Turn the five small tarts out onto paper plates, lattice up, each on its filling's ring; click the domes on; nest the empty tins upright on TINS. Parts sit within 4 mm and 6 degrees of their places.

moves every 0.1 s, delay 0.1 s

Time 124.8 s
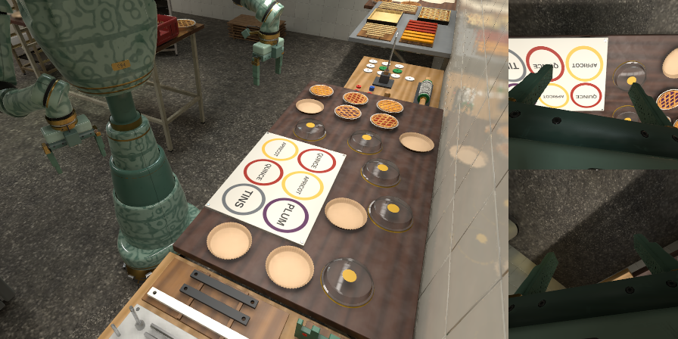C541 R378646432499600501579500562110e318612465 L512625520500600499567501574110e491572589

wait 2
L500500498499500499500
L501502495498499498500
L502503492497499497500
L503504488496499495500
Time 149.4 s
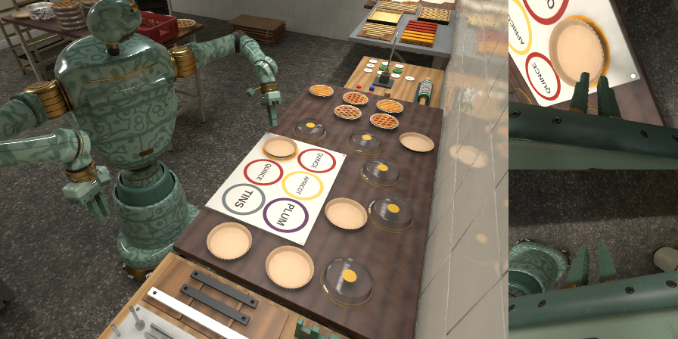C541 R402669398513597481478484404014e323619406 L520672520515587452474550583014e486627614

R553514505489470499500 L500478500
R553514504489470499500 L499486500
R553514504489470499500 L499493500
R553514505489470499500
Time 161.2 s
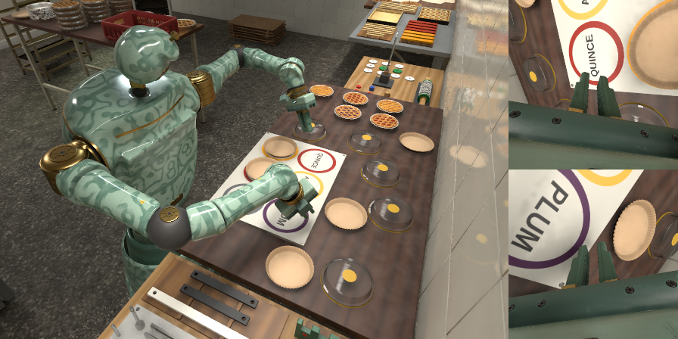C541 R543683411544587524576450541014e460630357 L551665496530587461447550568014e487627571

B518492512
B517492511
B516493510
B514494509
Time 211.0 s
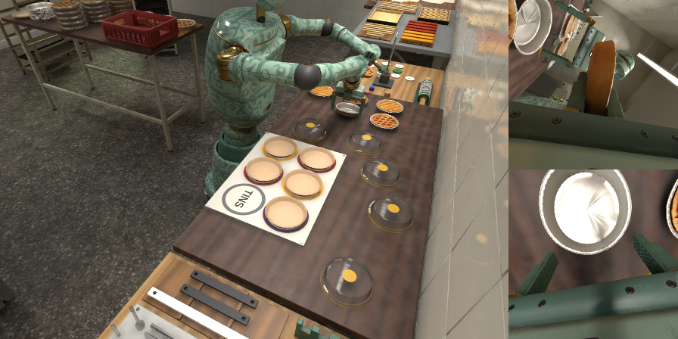C541 R604682563505599509588500453110e547616513 L623653598455500411513401493019e599639699

R507478516 L500499500495500490500
R504487510 L499499500498500495500
L499499500499500498500
hold
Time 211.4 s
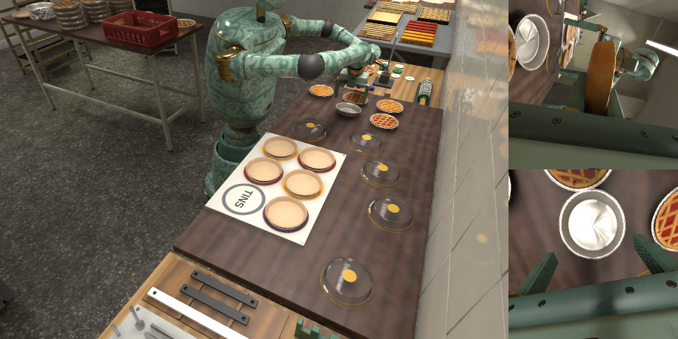C541 R607674569505599509588500453110e549612518 L623654598455500411500400500019e599640699

L499499500
R499499500
R497493496 L497500497
R495485490499499501500 L494500492
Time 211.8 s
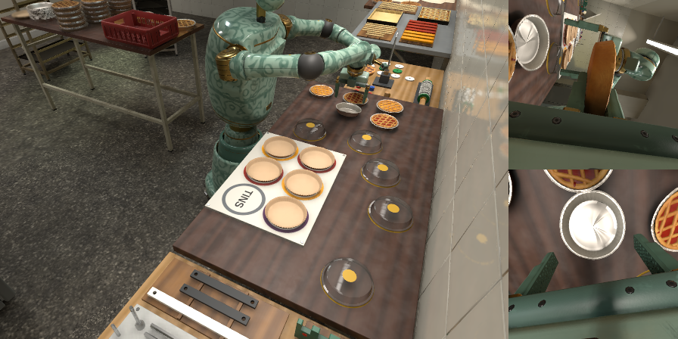C541 R607673568505599509589500453110e548612517 L623654598455500411500400500019e599640699

R490473480497499502500 L489501483
R486463473495499502500 L484502474
R483457474495500502500 L478503464e507503486
R484457479495500502500 L474505457
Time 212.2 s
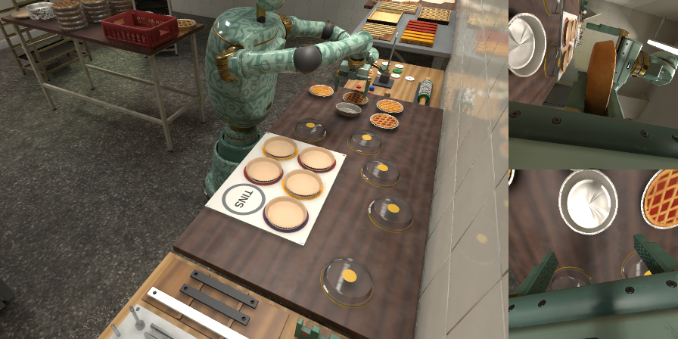C541 R602659558502600503589500454110e543601512 L617655587454500411500400500019e601641695

R487466489497499502500 L472505454
R491478498498500502500 L472506454
R495489502499500501500 L475505458
L479504466
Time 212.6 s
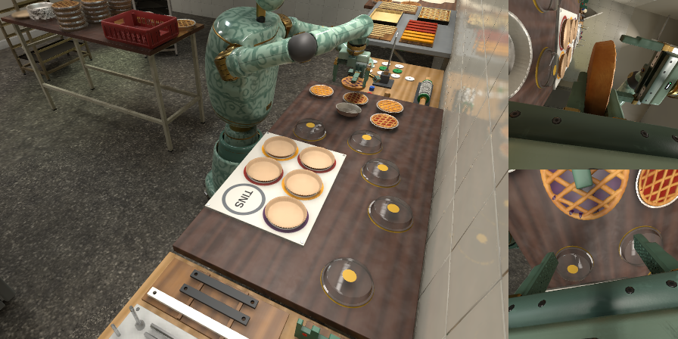C541 R598648556500600500589500455110e539594512 L605658568454500411500400500019e605646684

R499498500 L484502476
L490501485
L495500493
hold
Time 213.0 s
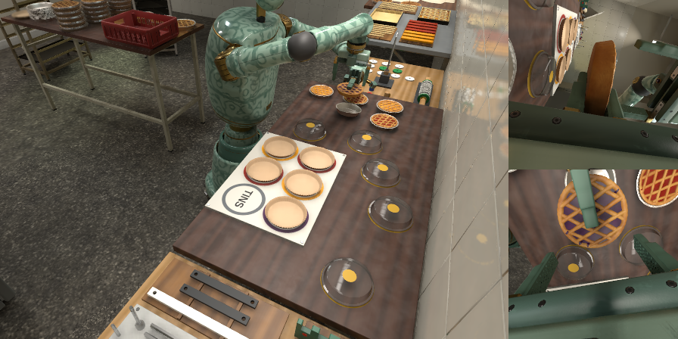C541 R598648556500600500589500455110e539594512 L600658560455500411500400500019e606648679

hold
R500506499
R500513497
R501521496
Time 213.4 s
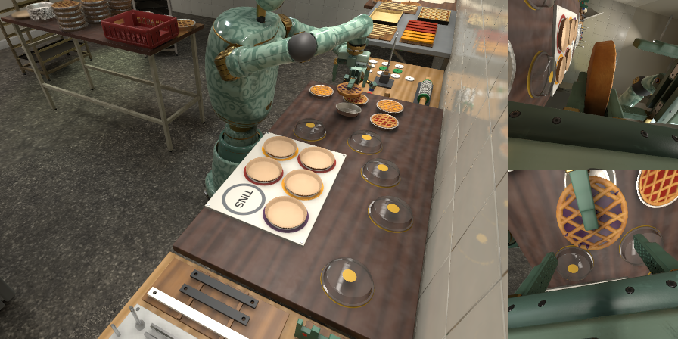C541 R598651555500600500589500455110e540595512 L600658560455500411500400500019e606648679

R502525496
R503521502
R505513509
R507506516
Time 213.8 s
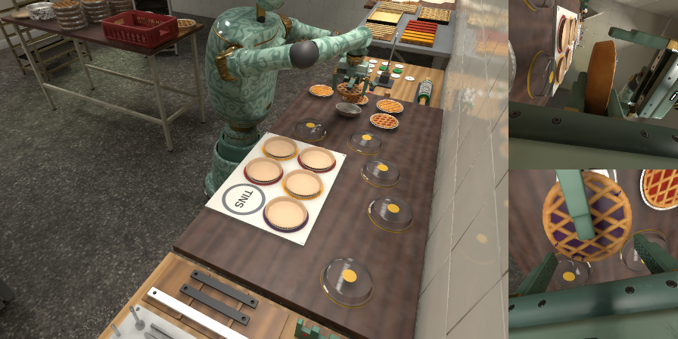C541 R599660556500600500589500455110e542600512 L600658560455500411500400500019e606648679

R508501518
R506499514
R504499509
R502500505
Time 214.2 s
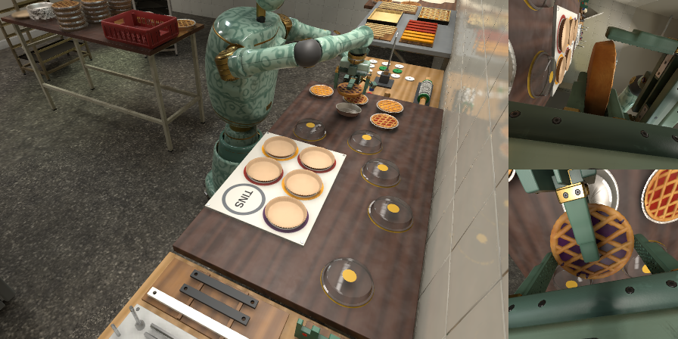C541 R603660562500600500589500455110e545601517 L600658560455500411500400500019e606648679

hold
hold
R499499500500500500497 L499499500500500500505
hold
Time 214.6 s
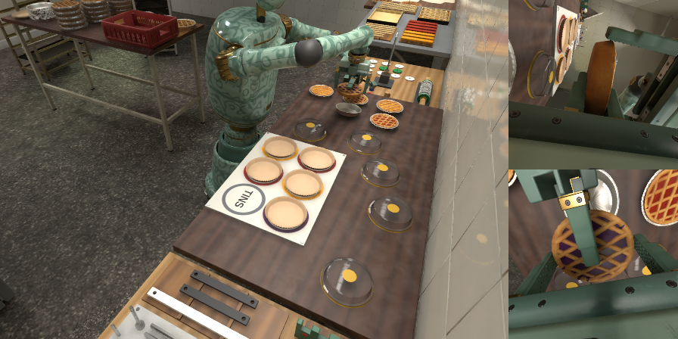C541 R603660562500600500589500455107e546601518 L600658560455500411500400500024e606648679

R499499500500500500497
hold
hold
R499499500500500500497
hold
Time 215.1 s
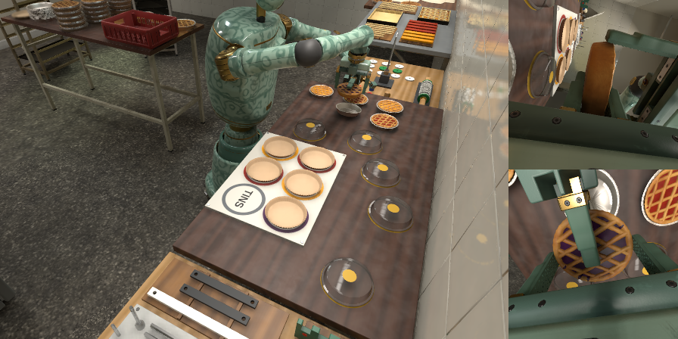C541 R603660562500600500589500455104e546601518 L600658560455500411500400500024e606648679

hold
R499500500500500500497
hold
hold
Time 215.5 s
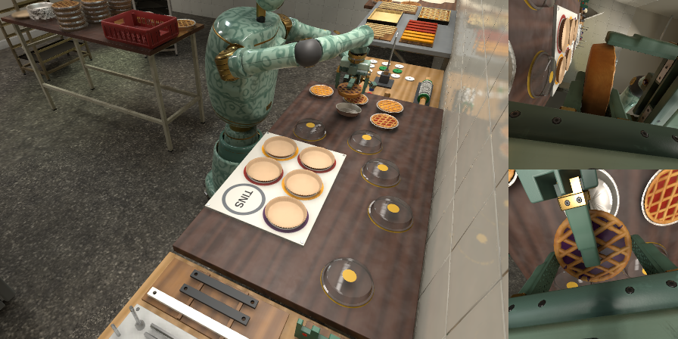C541 R603660562500600500589500455101e546601518 L600659560455500411500400500024e606648679

R500500500500500500497
hold
hold
R499500500500500500497
hold
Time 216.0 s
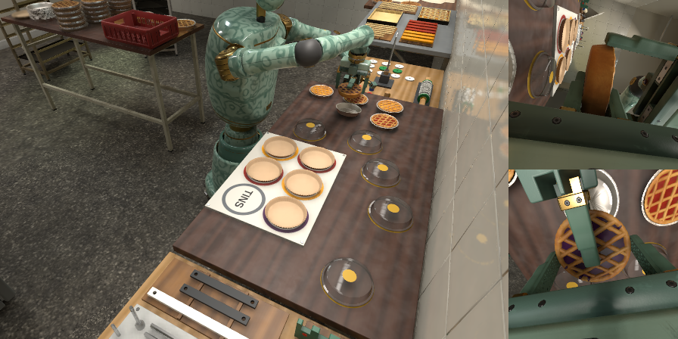C541 R603660562500600500589500455099e546601518 L600658560455500411500400500024e606648679

hold
R499500500500500500497
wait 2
R499500500499500500497
L500499501500500500522
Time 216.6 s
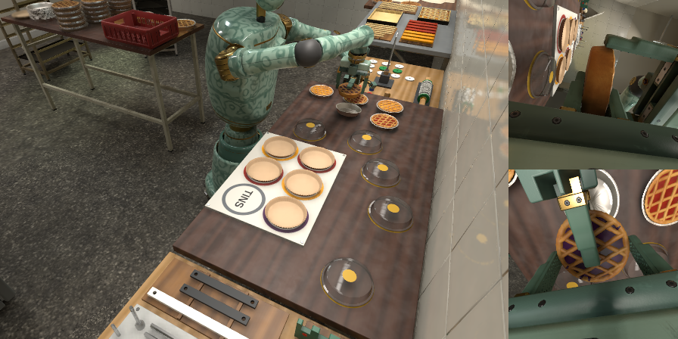C541 R603660562500600500589500455095e546601518 L600659560455500411500400500024e606648679

hold
R500499501500500500497
hold
L500500501
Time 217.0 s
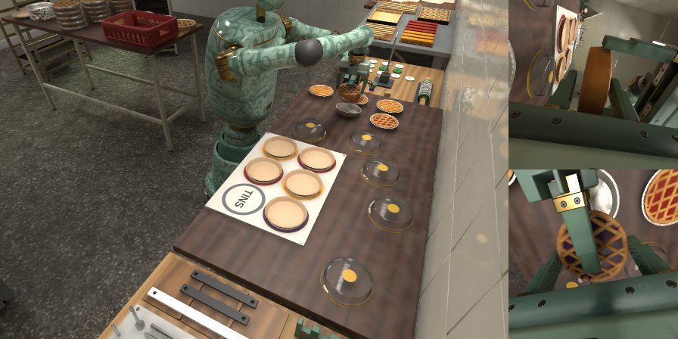C541 R603660562500600500589500455092e546601518 L600658560455500411500400500046e606648679

R499499500 L502500506
R499499500500500499497 L505500512
L510499522
L514499531e495492521
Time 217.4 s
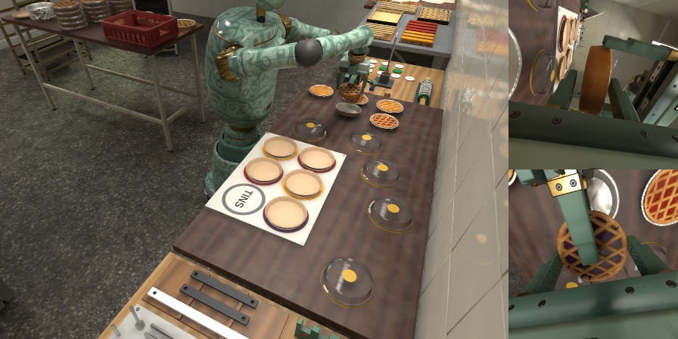C541 R603660562500600500589500455091e546601518 L603658566455500411500400500046e605647683

L516499535e494491523
R499499499500500500497 L515499533e493493520
R496499494500502500500 L511499525
R493500488500504500500 L506499516
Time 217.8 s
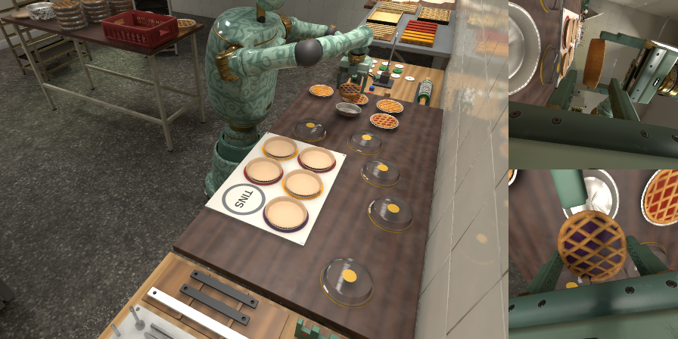C541 R602660561500600500589500454089e545601517 L610658579455500411500400500046e602644692

R488502478500507500500 L502500507
R483503468500510500500
R478504460500512500497 L500500499
R475504455500514500500
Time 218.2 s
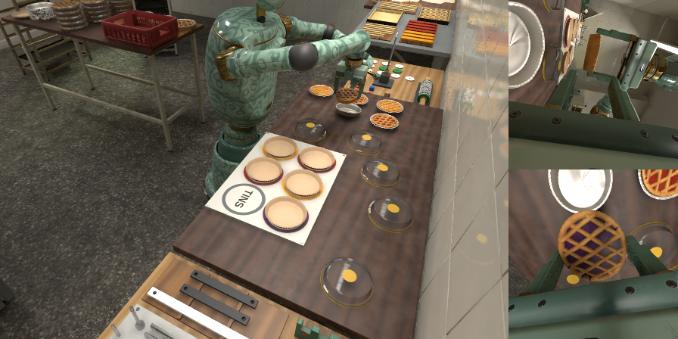C541 R595662548501600500581499442088e537601505 L611658581455500411500400500046e602644693

R474505452500515501500
R474505452500515501500
R475505452500515500500
R475505452500516500500
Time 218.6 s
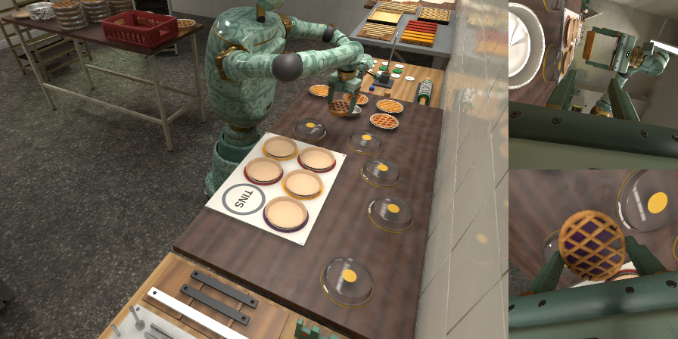C541 R584665528501600500566500425087e522603490 L611659581455500411500400500046e602644693

R474505452500516501500
R474505452500515501497
R474505452500515500500
R474505451499515500500
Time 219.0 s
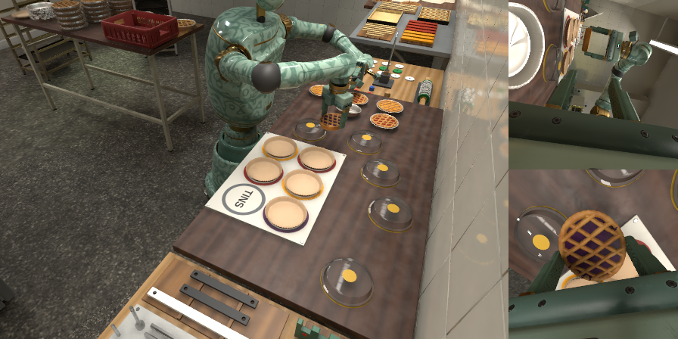C541 R572667507500600501547500412086e505606480 L611659581455500411500400500046e602644693

R474504451499515500500
R474505452500515501500
R474505452500515501500
R474505452499515500500
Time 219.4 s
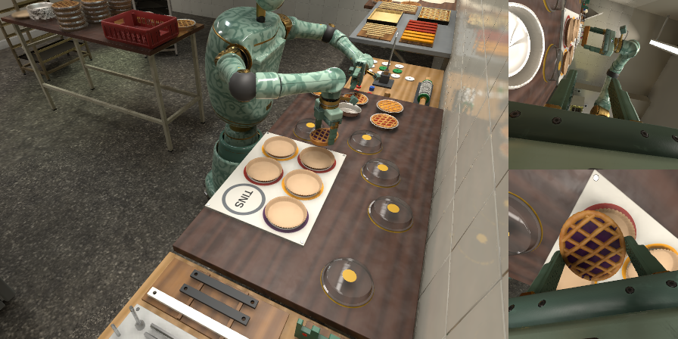C541 R561670487500600501526501403085e489610475 L611659581455500411500400500046e602644693

R474505452499515500500
R474505452500515500500
R475505451500515500500
R475504452499515501500
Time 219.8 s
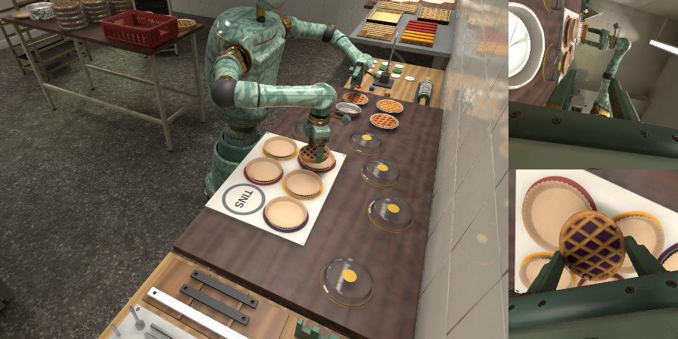C541 R549673466501600501503501400085e477614473 L611658581455500411500400500046e602644693

R474504452499515501500
R474505452500515500500
R474505452500515500500
R475505452499515500500
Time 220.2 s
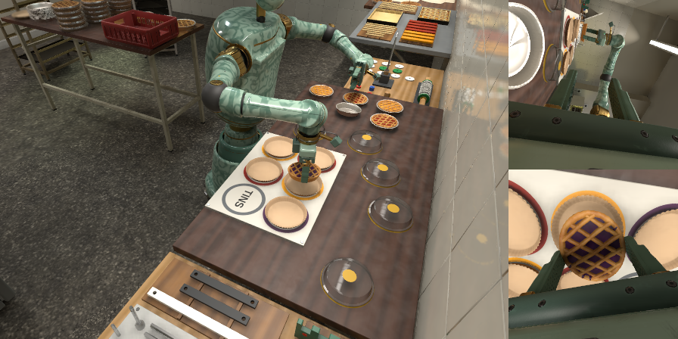C541 R538675445500600501481501402085e471617473 L610658581455500411500400500046e602644693

R476505453499515500500
R477505455499514500500
R479504461499512500500
R483503468499510500500
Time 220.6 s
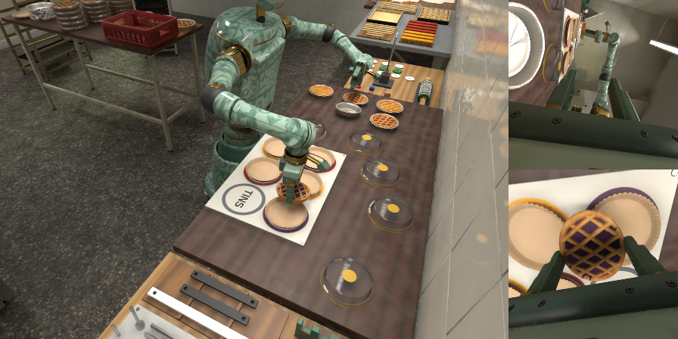C541 R527678426500600501461501408085e472619473 L611658581455500411500400500046e602644693

R489501478499507500500
R494500486499504500500
R497499493
R499499498
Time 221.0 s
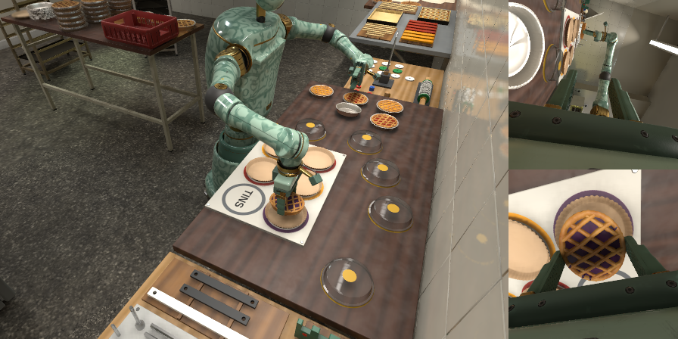C541 R523678419500600500454500411085e474619473 L611659581455500411500400500046e602644693

R500499501500500500500
hold
R500500500
R500505500
R501511501e501501500
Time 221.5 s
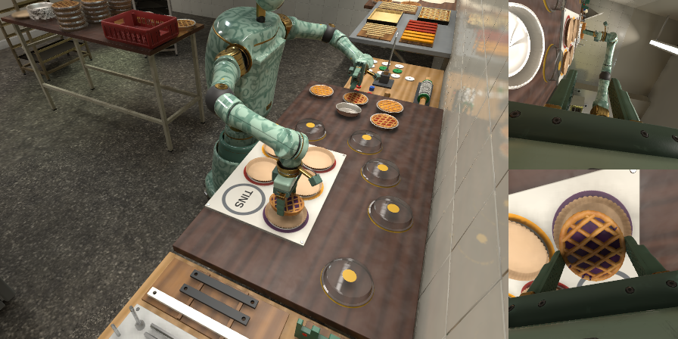C541 R524679419500600500454500411085e475620473 L611658581455500411500400500046e602644693

R500517502e500502500
R500519502
R500514501
R500507501
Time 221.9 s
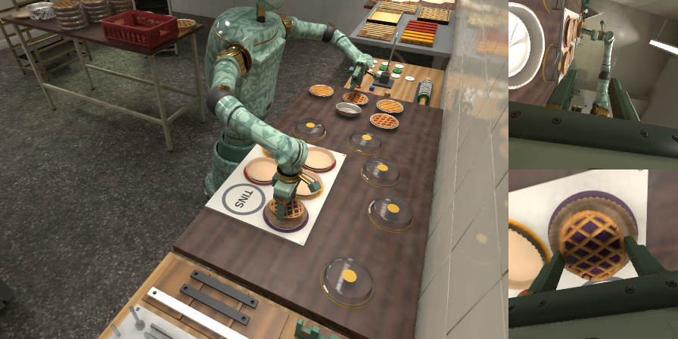C541 R524687420500600500454500411085e475621473 L611658581455500411500400500046e602644693

hold
R499499500500500500520
R499499500
hold
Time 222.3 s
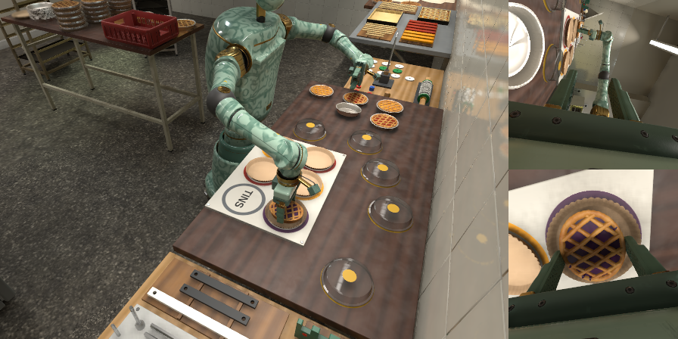C541 R524688420500600500454500411102e475621473 L611658581455500411500400500046e602644693

hold
hold
R500497500
R500495500
R500492501
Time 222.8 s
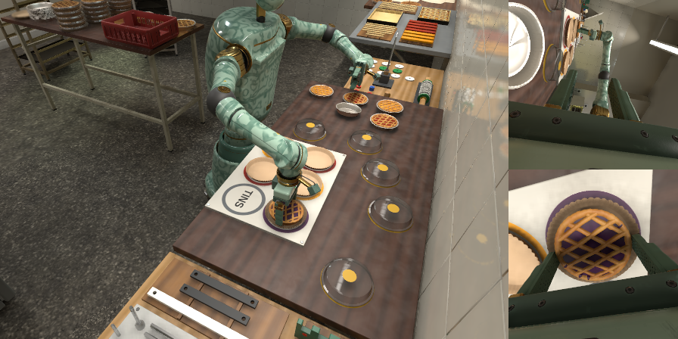C541 R524687420500600500454500411105e475621473 L611659581455500411500400500046e602644693

R499489501500500500505
R499486500
R499486500
R500491500
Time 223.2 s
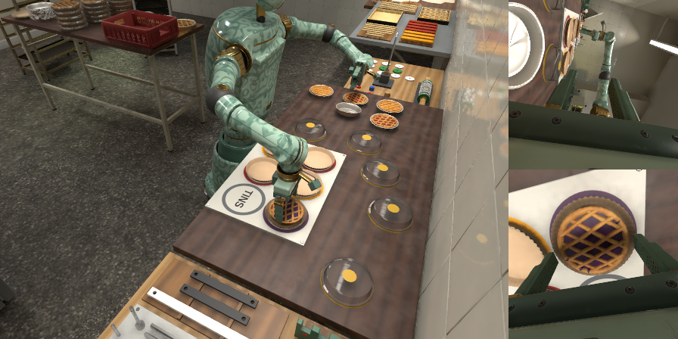C541 R524681420500600500454500411110e475619473 L611658581455500411500400500046e602644693

R500496500
hold
hold
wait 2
R502498505500499499500 L499500500500502497534
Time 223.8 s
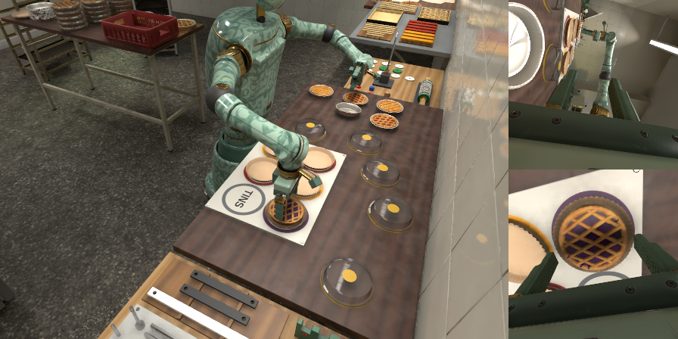C541 R524681420500600500454500411110e475619473 L611658581455500411500400500046e602644693

R505495511500497498500 L498502499500504492500
R511492520501493497500 L497503499501507486500
R517490529502490495500 L496505498502510481500
R522491538503487493500 L497507497502512475500
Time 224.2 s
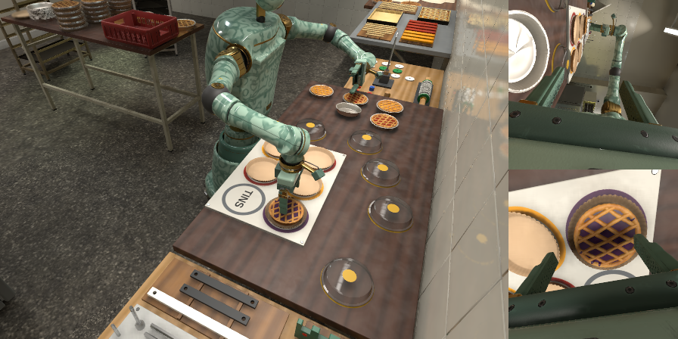C541 R529678428505600502463503407110e470619473 L610660580447511416481402500080e604641689

R525491545503484491500 L497508496502514471500
R527493549503483490500 L497508497502516469500
R528494551504483490500 L497508497503516469500
R529495551504483490500 L498509497503516469500e508478484
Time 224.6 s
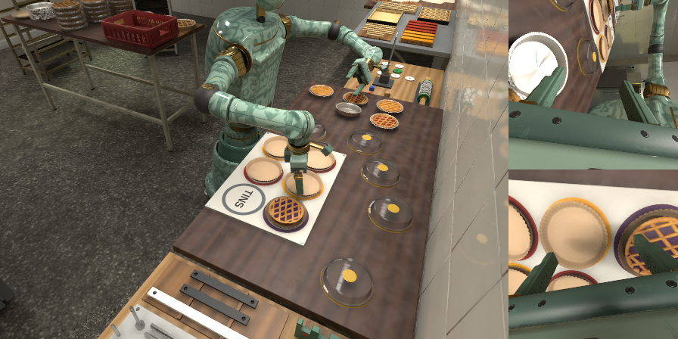C541 R541675448517598508487511401110e466620474 L608664579440538429440420507080e608635682

R529495551504483490500 L499509497502516469500
R528495552504483490500e504498499 L499508497502515469500
R528495552504482490500e508496499 L500508496503515469500
R528496552504482490500 L501507496503515469500
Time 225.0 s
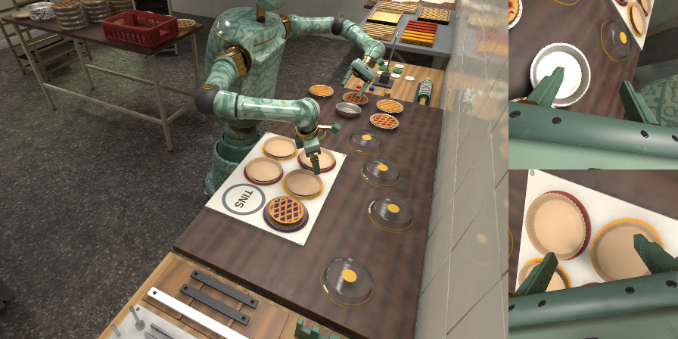C541 R553673470528594519515515402110e467619474 L608668577451566444414455523080e610626676

R528498551504483490500 L502507496502515470500
R528499551504483490500 L502506497502514473500
R528499552503483490500 L501504498502511477500
R528500552503483490500 L501503498501508484500
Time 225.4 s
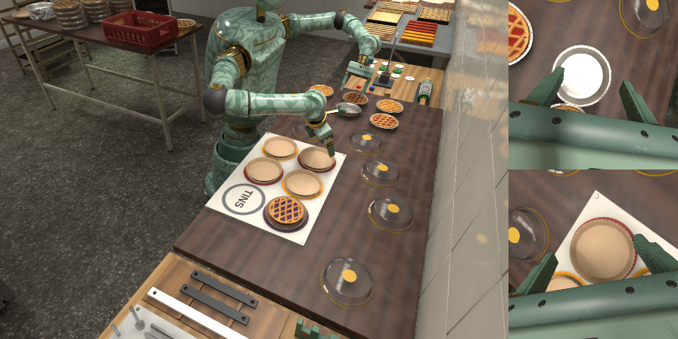C541 R566673492534589531541516410110e475620473 L609671575471584454409492541080e611619672

R528501552504482490500 L501502499501505490500
R527502552504482490500e530501501 L500500499500502495500
R527502552504483490500
R527502552504483490500 L499499501500500500500
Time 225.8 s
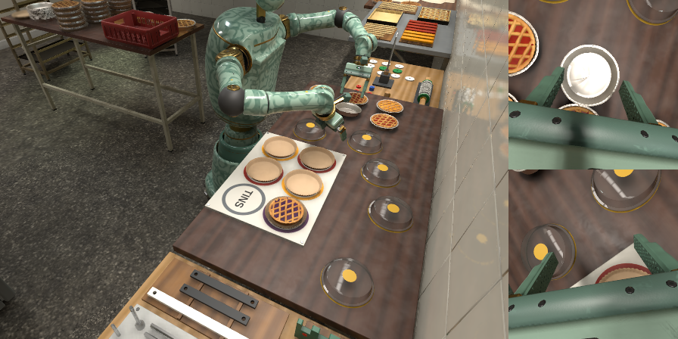C541 R578674514536582545565512425110e488620473 L609672575477586455411500545080e611618671

R526503551504483490500
R526505549503484490500 L500500500
R524508546503485491500
R520511539503487492500
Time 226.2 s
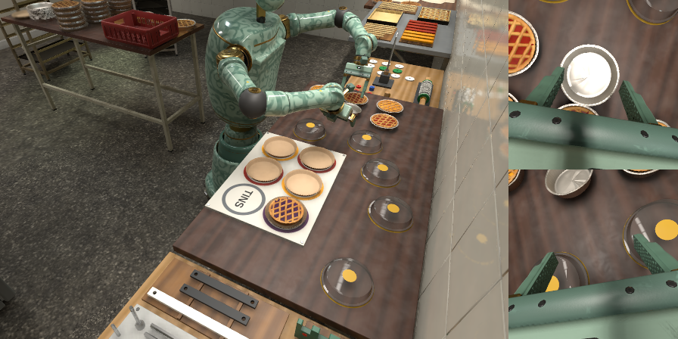C541 R589676535534575557583505444110e504625477 L609672575477587455411500545080e611618671

R516511531503490494500
R511510522502493496500e518508508
R507507514501496497500
R503503507
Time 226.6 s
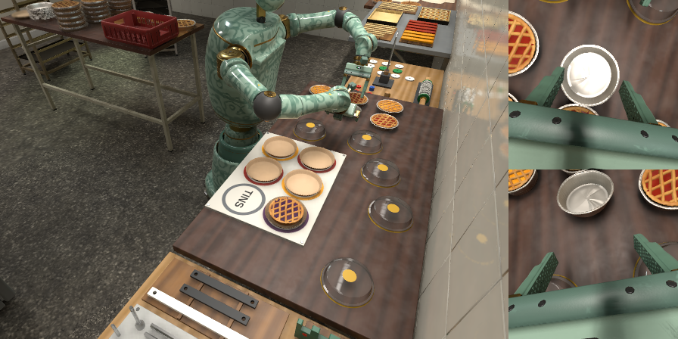C541 R595680545532571563589501454110e512629480 L609672575477587455411500545080e611617671

hold
hold
hold
B500503500
B500513499
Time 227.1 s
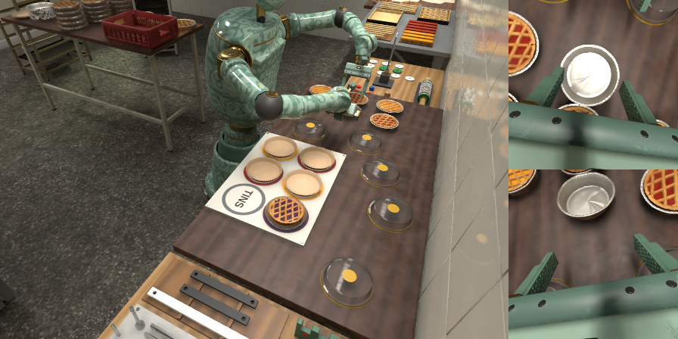C541 R595681545532571563589501454110e513629480 L609672575477587455411500545080e611618672

B501526499
B501538498
B502548498
B502554498
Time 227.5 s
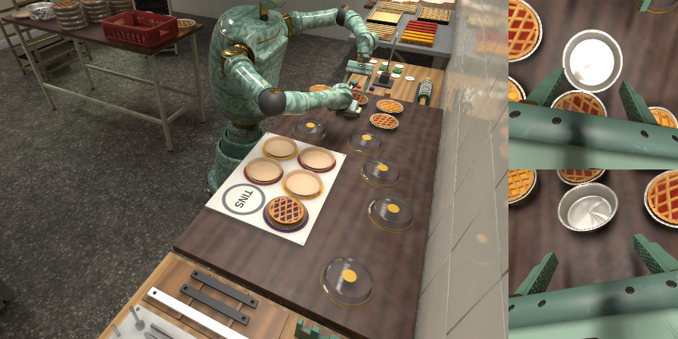C541 R600681556532571563589501454110e519629494 L615672586477587455411500546080e619618684

B502556498
B501556497
B501551497
B501543498
